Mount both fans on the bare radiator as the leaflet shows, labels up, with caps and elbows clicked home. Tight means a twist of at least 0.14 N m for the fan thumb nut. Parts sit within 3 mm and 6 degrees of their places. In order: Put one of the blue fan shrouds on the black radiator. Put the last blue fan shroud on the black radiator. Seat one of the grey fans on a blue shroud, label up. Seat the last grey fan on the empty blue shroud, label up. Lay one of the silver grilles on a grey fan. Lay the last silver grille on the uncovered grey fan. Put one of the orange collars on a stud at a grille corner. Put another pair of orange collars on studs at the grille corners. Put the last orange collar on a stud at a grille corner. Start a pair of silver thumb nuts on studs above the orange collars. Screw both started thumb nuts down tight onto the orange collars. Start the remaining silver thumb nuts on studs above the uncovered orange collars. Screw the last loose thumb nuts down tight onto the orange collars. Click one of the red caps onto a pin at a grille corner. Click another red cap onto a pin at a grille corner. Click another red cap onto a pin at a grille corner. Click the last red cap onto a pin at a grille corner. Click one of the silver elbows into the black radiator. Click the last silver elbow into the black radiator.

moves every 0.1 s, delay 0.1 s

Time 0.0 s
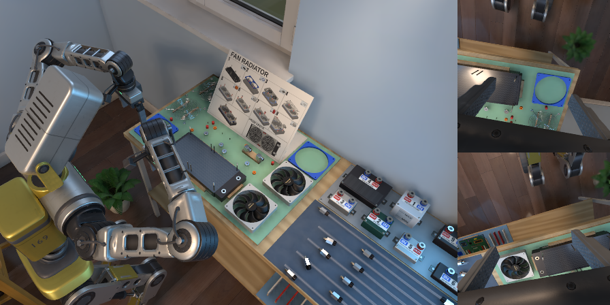C552 R456720396500600500433500574110e483678331 L420724468500600500433500574110e354681495

hold
B500500497
B500500490
B500500479
B500500468
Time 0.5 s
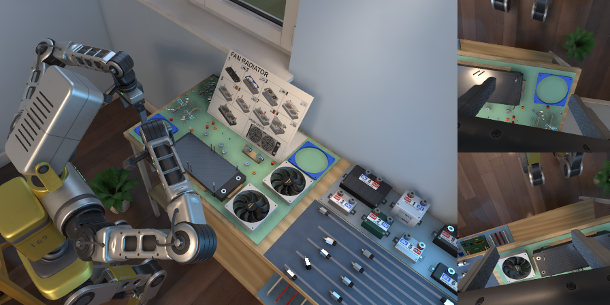C552 R456720394500600500434500575110e483678329 L421724467500600500434500575110e355681495

R500500499 B500500457
L501500499 B500500448
B500500440
B500500434
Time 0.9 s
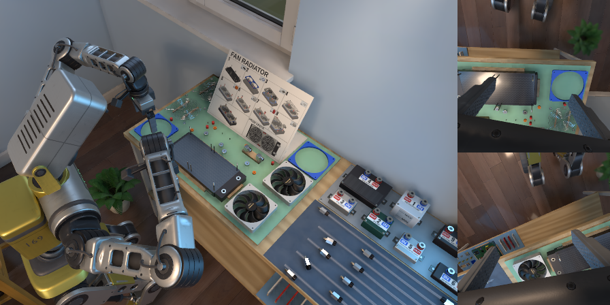C552 R457720383500600500445500583110e476678316 L433724459500600500445500583110e369681496

B500500428
R500500499 B500500423
B500500420
B500500419
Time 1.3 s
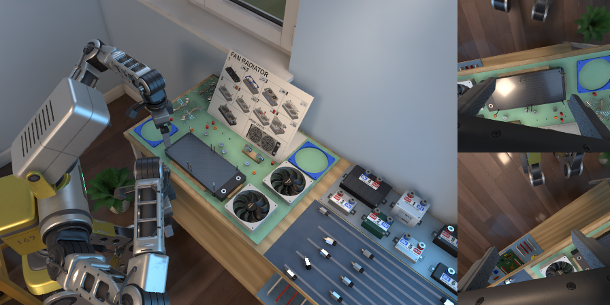C552 R456720364500600500464500593110e461678296 L449724444500600500464500593110e394681494

B500500419
B500500420
B500500423
B500500428
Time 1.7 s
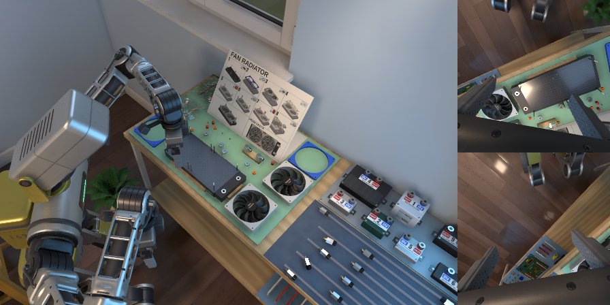C552 R451720345500600500487500599110e439678277 L462724424500600500487500599110e421681486

B500500433
B500500440
B500500448
B500500458
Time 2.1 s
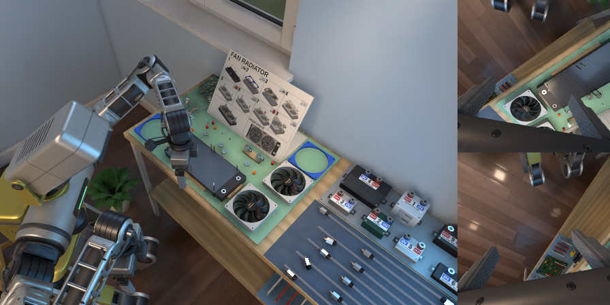C552 R443720330500600500506500600110e417678266 L469724406500600500506500600110e441681474

R501500501 B500500467
L500500501 B500500478
B500500489
B504500497
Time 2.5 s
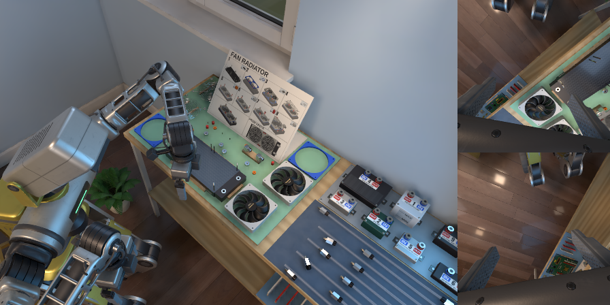C552 R438720324500600500515500599110e405678262 L471724398500600500515500599110e451681466

R500500501 L500500501 B515500500
B531500500
B545500500
B554500500
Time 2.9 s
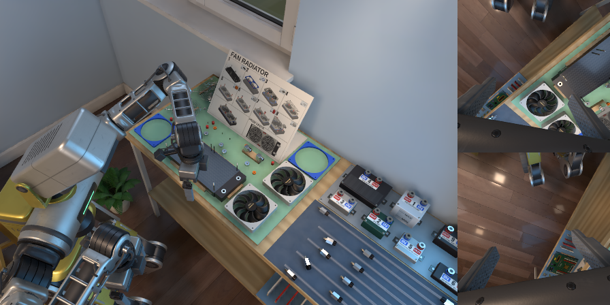C552 R446720323500600500515500599110e411678261 L479723396500600500515500599110e457681465

B559500500
B560500500
B555500500
B546500500
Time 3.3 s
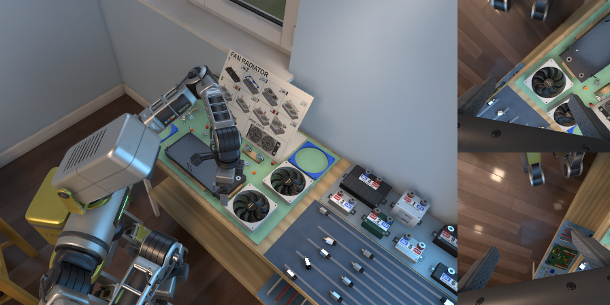C552 R471720319500600500515500599110e435678257 L504724393500600500515500599110e481681461

B534500500
B520500500
B506500501
B499500505
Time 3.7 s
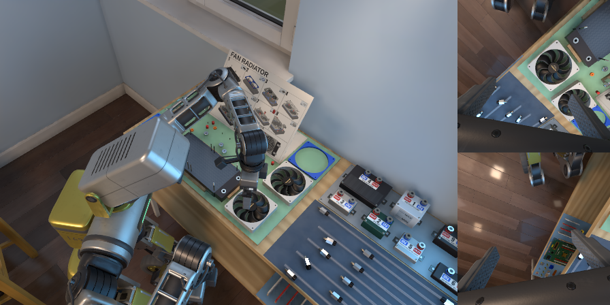C552 R485721317500600500515500599110e450678255 L517724391500600500515500599110e497681459

B498500511
B499500518
B500500524
B501500530
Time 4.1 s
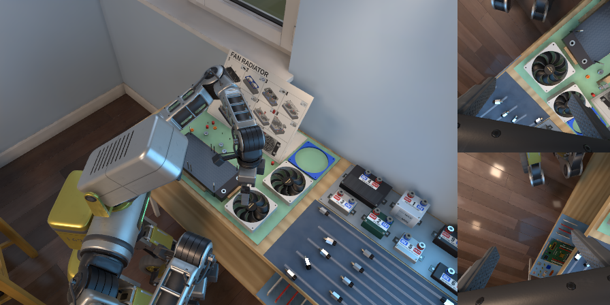C552 R485720320500600500512500599110e453678256 L515724395500600500511500599110e494681461

B501500536
R501500500 B501500543
L500500501 B500500548
R500500501 B500500553
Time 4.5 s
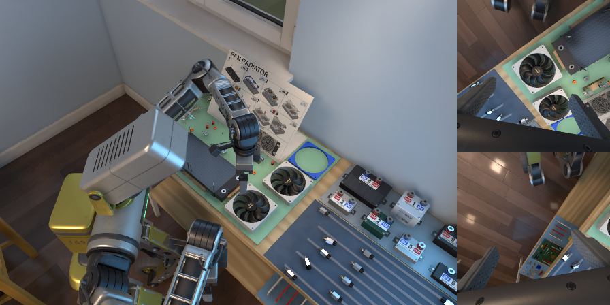C552 R491720328500600500500500600110e465678260 L512724406500600500500500600110e484681469

B500500558
B500500563
B500500567
B500500571
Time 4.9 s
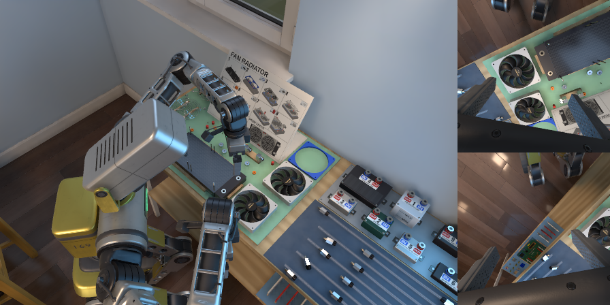C552 R497720342500600500483500598110e483678270 L505724422500600500482500598110e466681479

B500500574
B500500577
L499500500 B500500580
B500500583
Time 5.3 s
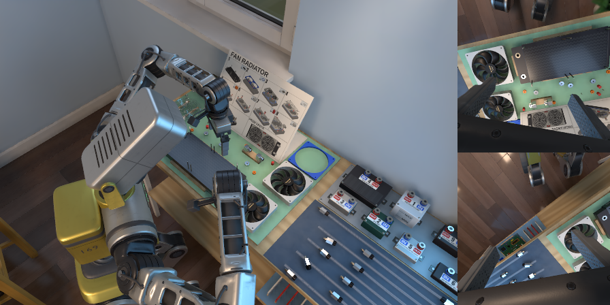C552 R502720360500600500461500592110e504678287 L492724440500600500461500592110e442681487

B500500585
B500500586
B500500587
B500500587
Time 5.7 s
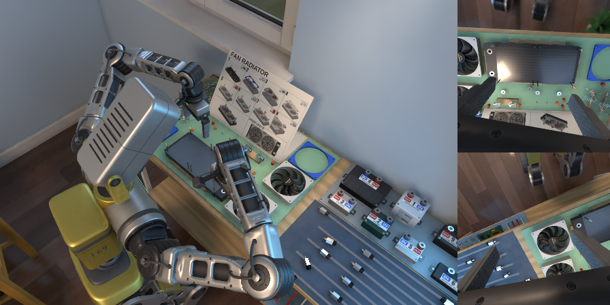C552 R502720382500600500439500580110e522678311 L472724456500600500439500579110e413681489

R500500501 B500500587
B500500587
R500500500 B500500586
B500500584
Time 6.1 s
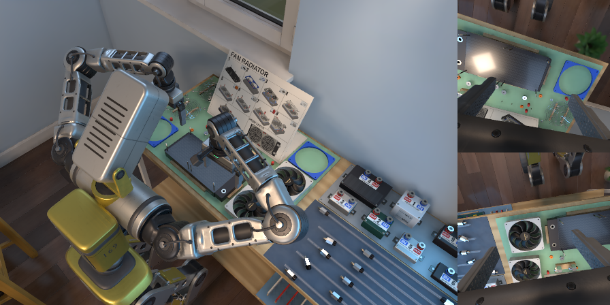C552 R497720404500600500421500561110e534678340 L448724468500600500421500561110e382681484

B500500582
B500500580
B500500577
B500500573
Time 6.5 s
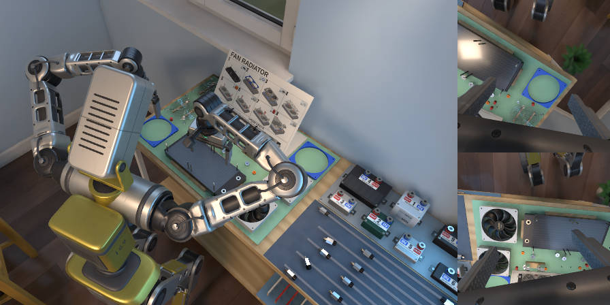C552 R487720422500600500409500541110e538678369 L424724472500600500409500540110e356681472

B500500570
B500500566
B500500561
B500500556
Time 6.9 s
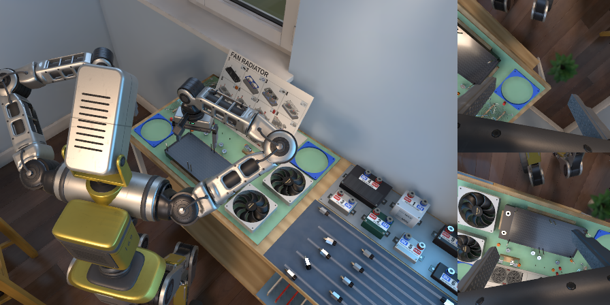C552 R475720435500600500402500521110e536678395 L404724471500600500402500521110e336681457

B500500552
B500500547
B500500541
R501500500 B500500534
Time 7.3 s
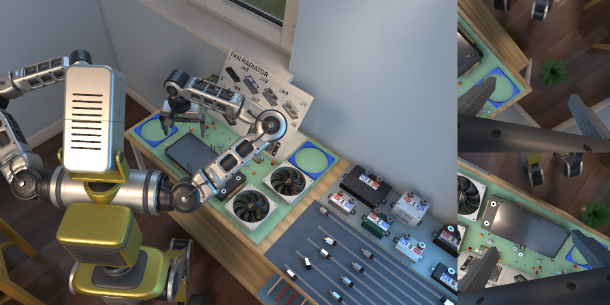C552 R465720442500600500400500506110e531678413 L389724468500600500400500506110e324681444

B500500528
L501500501 B500500523
R500500499 B500500517
R501500499 B500500510
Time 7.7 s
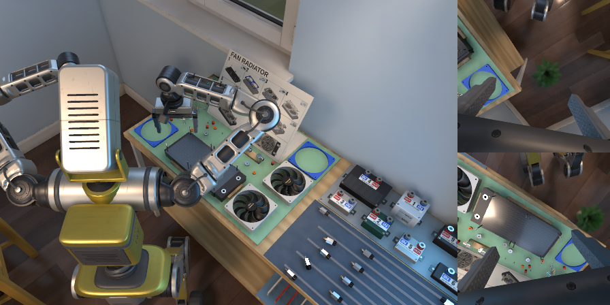C552 R460720446500600500400500499110e527678423 L382724466500600500400500499110e318681435

hold
hold
hold
hold
R507503500 L503505503500499500500
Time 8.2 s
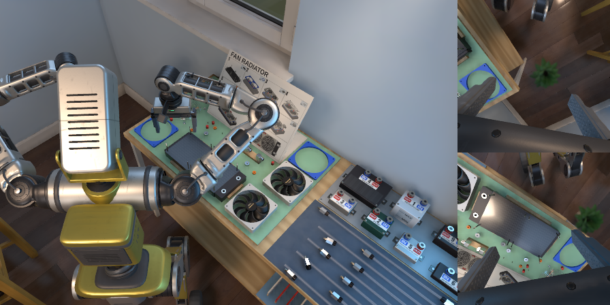C552 R459720446500600500400500497110e526678424 L381724466500600500400500497110e317681434

R515506501500501500460 L508512507500497500460
R530511501500503500460 L515523513500491500460
R542516502500506500460 L521532518500485500460
R552520502500508500460 L526541522500481500460
